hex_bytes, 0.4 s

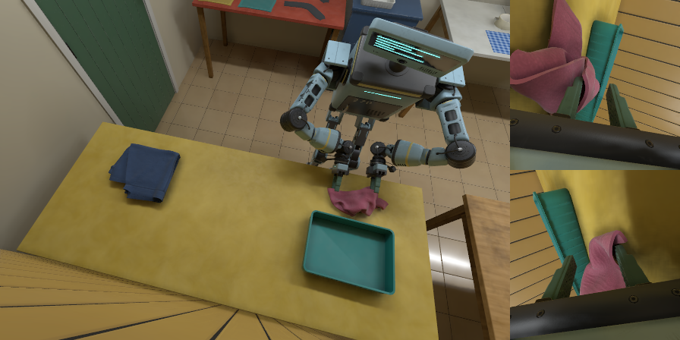R 426 1084 481, -20 46 -87, 11 89 45, 55. L 600 1050 456, -21 27 -94, -6 -96 -26, 34. Base. Camera 1126, 2 88 47, 100 -3 0

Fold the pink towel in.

7FD7D185C8008008007EE801810845800800800B05800800800
